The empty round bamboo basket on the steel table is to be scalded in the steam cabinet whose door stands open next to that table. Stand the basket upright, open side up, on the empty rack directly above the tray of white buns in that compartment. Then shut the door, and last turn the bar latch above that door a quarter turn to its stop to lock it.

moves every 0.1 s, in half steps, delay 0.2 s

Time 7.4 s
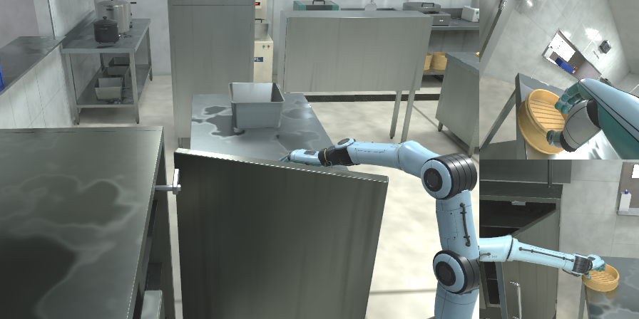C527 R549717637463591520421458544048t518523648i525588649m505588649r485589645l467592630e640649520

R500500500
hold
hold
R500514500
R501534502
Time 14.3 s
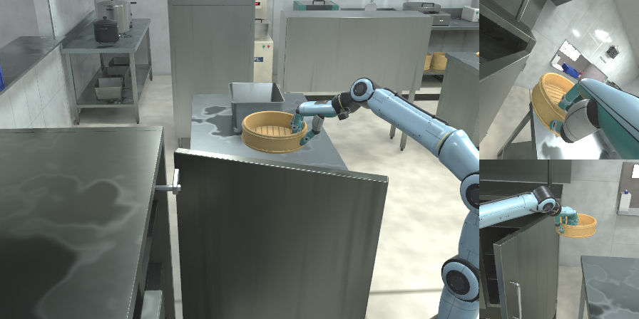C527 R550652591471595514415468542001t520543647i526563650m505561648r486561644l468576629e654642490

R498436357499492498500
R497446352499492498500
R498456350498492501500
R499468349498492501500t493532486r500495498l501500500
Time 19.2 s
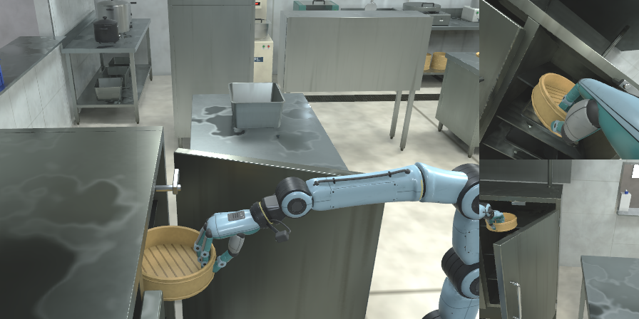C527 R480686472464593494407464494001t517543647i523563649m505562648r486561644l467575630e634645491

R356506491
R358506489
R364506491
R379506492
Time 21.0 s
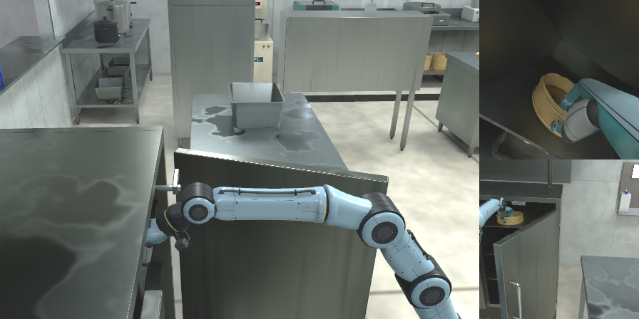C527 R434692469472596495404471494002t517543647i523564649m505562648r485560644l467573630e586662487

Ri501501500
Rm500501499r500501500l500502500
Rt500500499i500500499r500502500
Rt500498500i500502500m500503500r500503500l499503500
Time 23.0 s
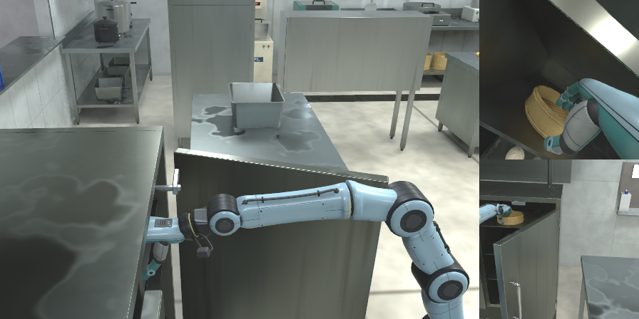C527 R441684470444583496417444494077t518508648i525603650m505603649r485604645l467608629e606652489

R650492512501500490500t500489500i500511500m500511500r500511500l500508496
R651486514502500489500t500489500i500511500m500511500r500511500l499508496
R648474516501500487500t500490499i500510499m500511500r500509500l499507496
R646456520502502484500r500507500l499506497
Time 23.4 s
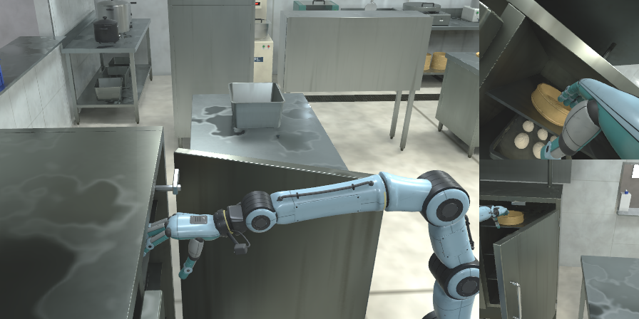C527 R463683472446584496416446494106t518494648i525618650m504617649r485618645l467617626e628646491

R635434525502502484500
R625418529502504484500
R612406531502504484500
R601402531502504484500
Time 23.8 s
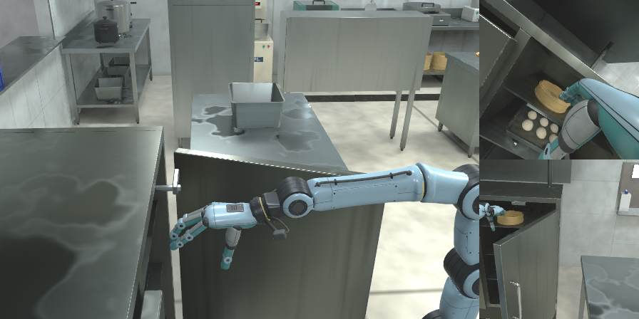C527 R485675475452588497413452495114t517487647i525622649m504625649r485625645l466623623e647644492

R581414527501502487500
R561434522501502490500
R538458513
hold
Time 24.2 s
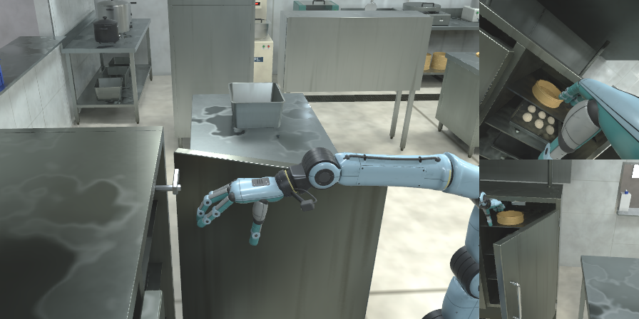C527 R499662480457590498410457496114t517487647i525622649m504625649r485625645l466623622e657643493

R508490502501500497500
hold
R500498500
hold
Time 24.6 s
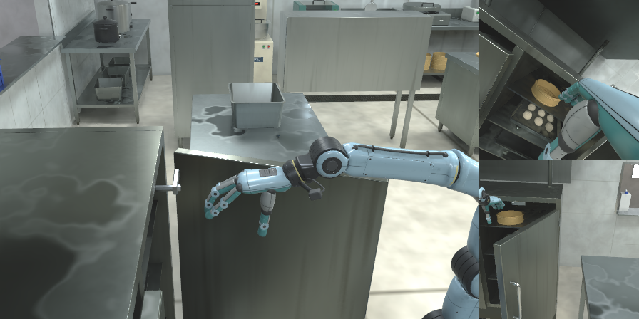C527 R501659480459591498409459496114t517487647i525622649m504625649r485625645l466623622e659643493

R502498503
R512490521499502498500
R526482545499504496500
R544468576499506496500
R557460599500506493500
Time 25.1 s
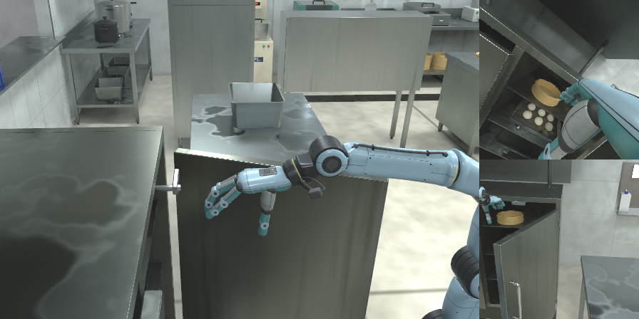C527 R502658482459591498409459497114t518487647i525622649m504625649r485625645l466623622e659643493

R565452615500506493500
R570450622502506492500
R573450627502508492500
R574454628502508492500
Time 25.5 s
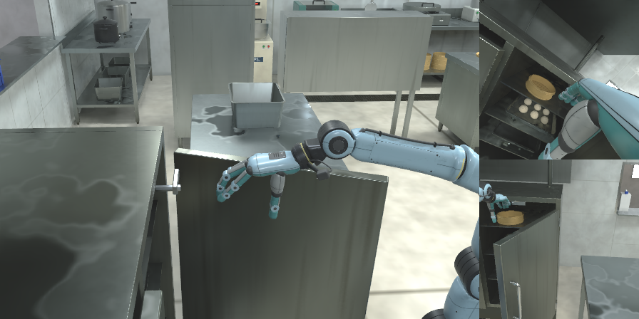C527 R511653497462593499407462500114t518487647i525622649m504625649r485625645l466623622e664643491

R575458630502508492500
R575464630502508492500
R576468632
R578474633501506494500
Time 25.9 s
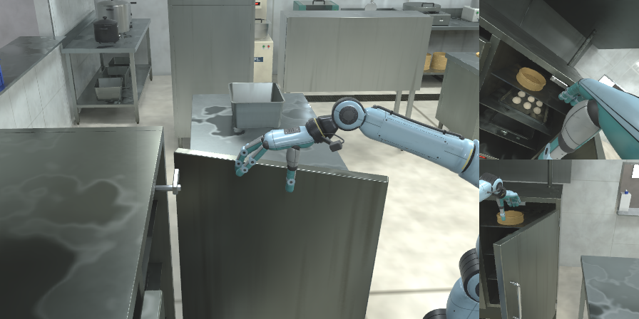C527 R522646517466594500406466503114t518487647i525622649m504625649r485625645l466623622e666643488

R578482633501506494500
R579486635500506493500
R577492636
R577498636501506494500
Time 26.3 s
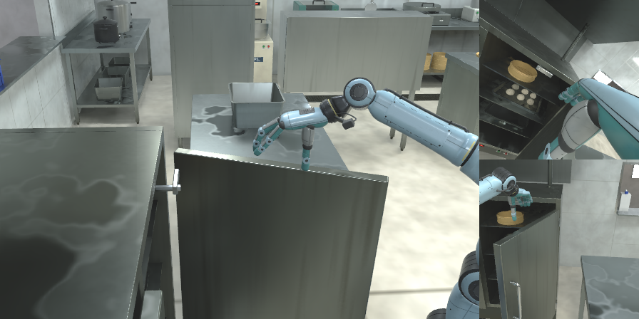C527 R534641537468595501405468506114t518487647i525622649m504625649r485625645l466623622e663643485

R576510635501504494500
R574526628501504494500
R563562605501504494500
R546598575
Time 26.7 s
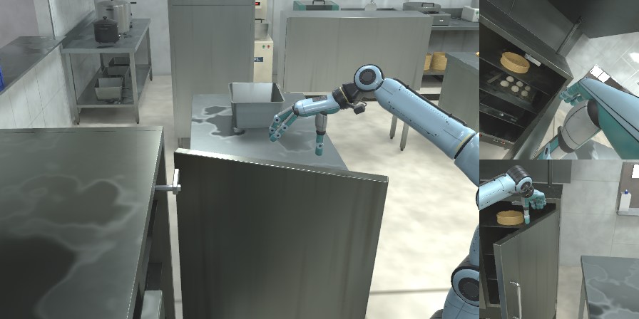C527 R546641558470595502405470508114t518487647i525622649m504625649r485625645l466623622e657643487

R527630540
R511640512
R500628486
R492604467
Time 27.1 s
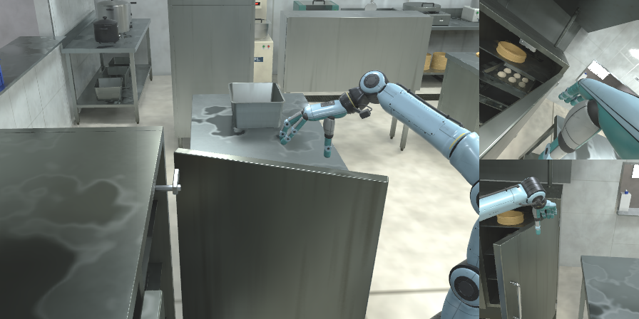C527 R553656569472596502405472509114t518487647i525622649m504625649r485625645l466623622e658643484

R486568447
R481538433
R476518415501502502500
R470510402501502504500
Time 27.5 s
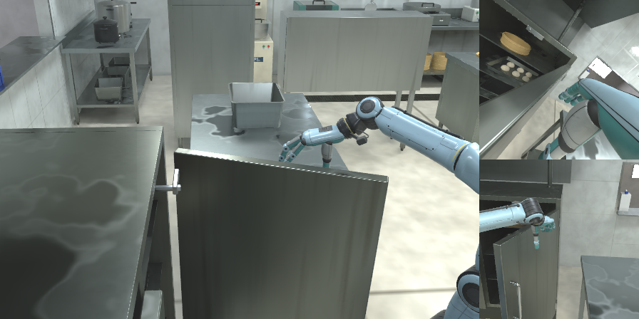C527 R552671564472596502404472510114t518487647i525622649m504625649r485625645l466623622e663645479

R464506392500502507500
R453506380501500509500i503504499
R447506381503500508500i504504499
R441506383503500508500i504504499
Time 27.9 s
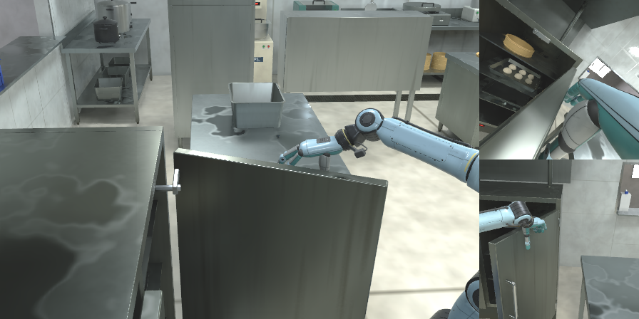C527 R547673550470595503405470512114t518487647i522621649m504625649r485625645l466623622e672646475

R435504389501500509500i504503499
R429504394502500511500
R422504398501500512500i503502499
R417504402501500512500
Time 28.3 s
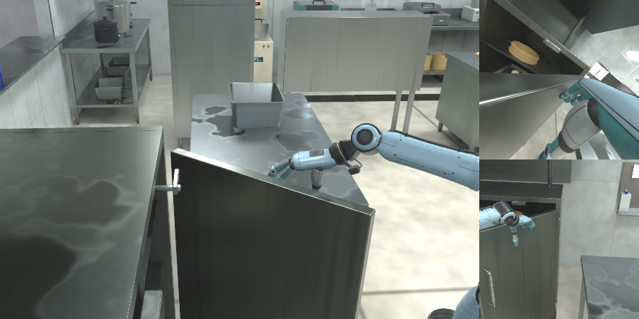C527 R538674533467594505407466512114t518487647i525624648m504625649r485625645l466623622e679647478

R411504408499500510500
R406504411499500510500i502506498
R401504417499500510500i502508498
R397504422501500512500i502508497
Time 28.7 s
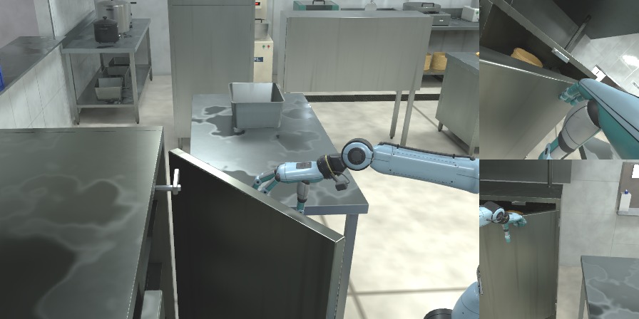C527 R525675518462592506409462513114t518487647i525620650m504625649r485625645l466623622e678646486

R395504431502500511500i502508497
R397504437502500511500
R402506448501500509500
R411506457500500507500
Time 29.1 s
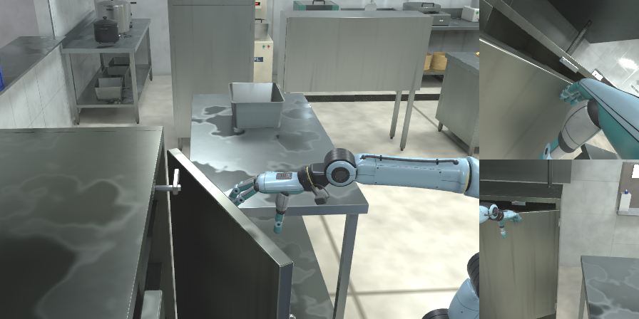C527 R509675507458590507411457514114t518487647i526626647m504625649r485625645l466623622e667645491

R420504467500500507500i499498501
R432504474500500507500i498496502
R439502481500502507500i498495502
R446504484
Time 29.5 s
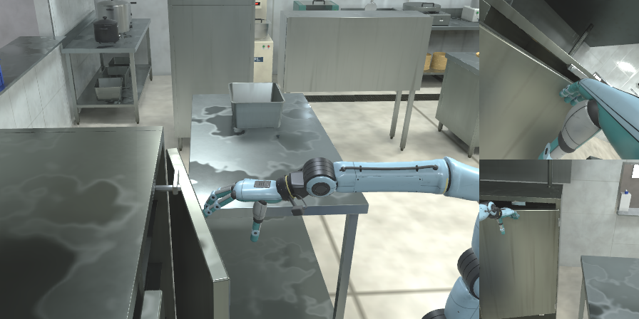C527 R495676500455589508412454514114t518487647i527629647m504625649r485625645l466623622e656644493

R451502487
R456502491501500504500
R459502493
R464502493501500504500
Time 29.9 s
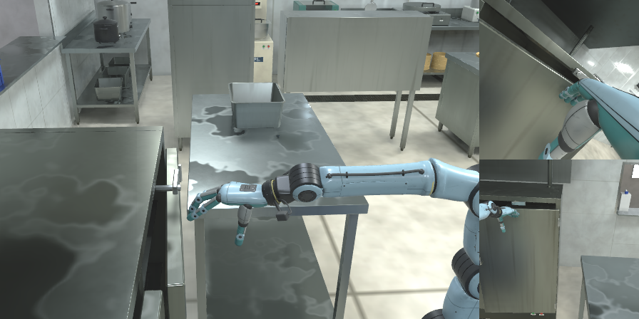C527 R486676498453588508413452514114t518487647i525624648m504625649r485625645l466623622e648644493

R467502493
R469498494
R473500496
R476502497
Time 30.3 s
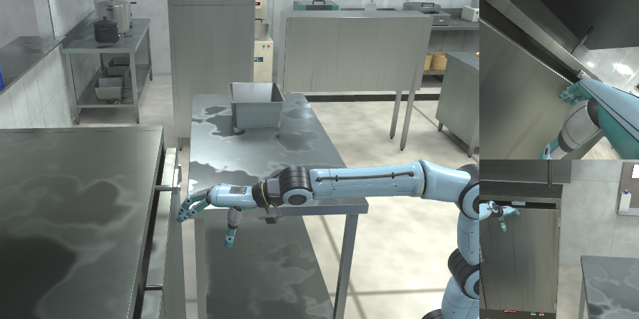C527 R480676497451587508414451514114t518487647i525624648m504625649r485625645l466623622e643644493

R482502498
R484506498500500500500i501506498
Ri502510497
Ri502513496
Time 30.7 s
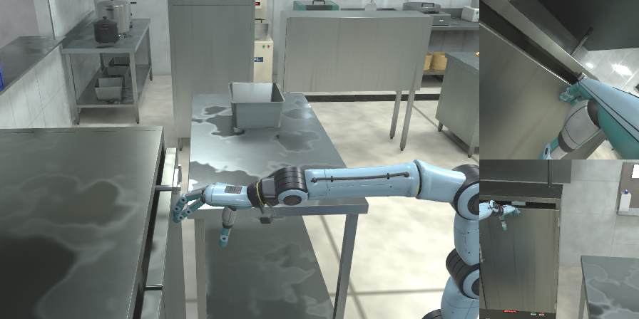C527 R478675496450586508415449514114t518487647i524616651m504624649r485625645l466623622e642645493

Ri503515495
Ri503517494m501503499
R496508501i503518494
R514500507i504520493
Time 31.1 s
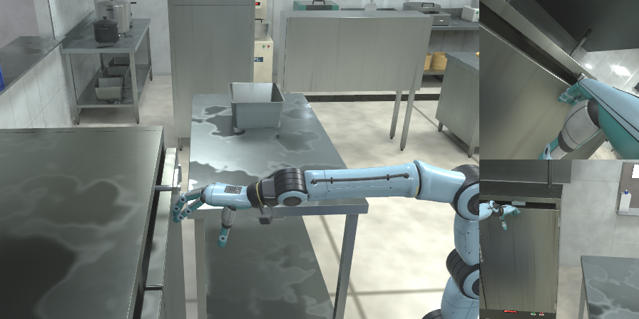C527 R478675497449586508416448515114t518487647i524615651m504623650r485625645l466623622e642645493

R536486517501500497500i504521492m500503499
R549452537500500500500i503520492m500501500
R551414555501500504500i502515494m500499501
R540390570503500508500i499499501m500499501
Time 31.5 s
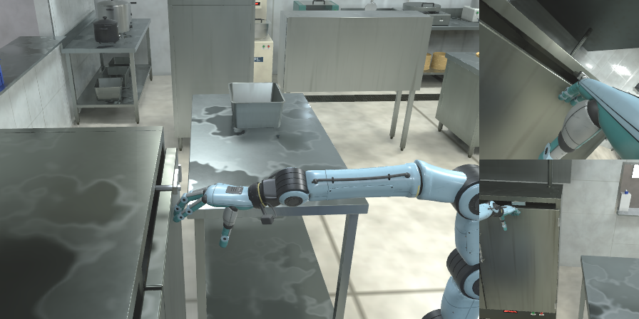C527 R480675498450586508415449514114t518487647i527629647m505626648r485625645l466623622e645644493

R523378574502500511500i498492503
R499384570502500511500i498489505
R480402559501500509500
R461444538i499497501
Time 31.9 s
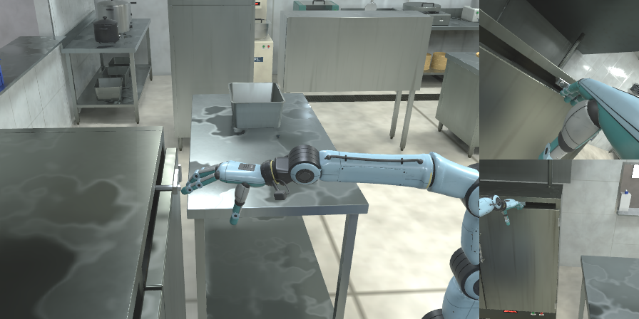C527 R486659508446584509417445514114t518487647i526629646m505625649r485625645l466623622e649643493

R453486520
R462524511501502502500
R477550508
R491562504
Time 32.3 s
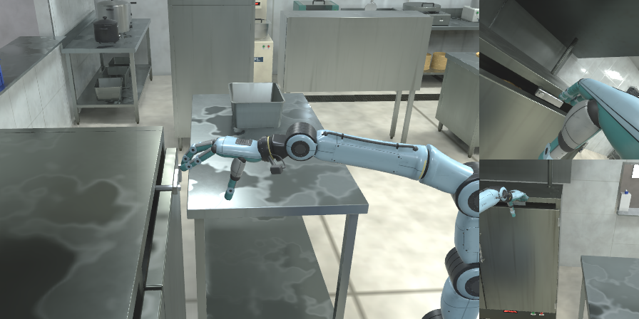C527 R480650514444582509419443514114t518487647i525622649m505625649r485625645l466623622e642644494

R497570499
R498574489
R501570480i501502499
R502564467
